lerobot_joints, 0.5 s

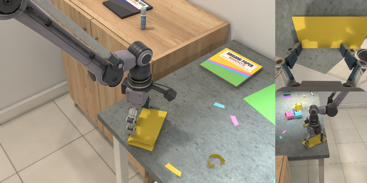R joints 3 54 144 0 90 -123, 522 -22 755, 0 1 -100, -86 -50 -1, 99. Camera 139 -493 1430, 46 57 -68, 78 -62 0
{"j1.pos": 2.6, "j2.pos": 53.8, "j3.pos": 143.9, "j4.pos": 0.3, "j5.pos": 89.8, "j6.pos": -122.9, "grip.pos": 93}

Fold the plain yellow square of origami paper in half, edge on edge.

{"j1.pos": 2.6, "j2.pos": 55.5, "j3.pos": 143.9, "j4.pos": 0.4, "j5.pos": 89.7, "j6.pos": -122.9, "grip.pos": 98}
